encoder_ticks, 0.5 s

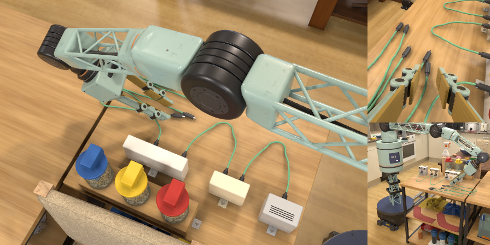R joints -22 89 30 -13 104 -17, 853 254 799, -54 -46 -71, -66 76 1, 35. Torso joints 229. Base. Camera 381 518 1795, 36 -25 -90, -63 -78 -3
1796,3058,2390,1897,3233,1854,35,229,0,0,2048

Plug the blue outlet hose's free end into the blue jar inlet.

1799,3032,2483,1893,3158,1869,20,229,0,0,2048
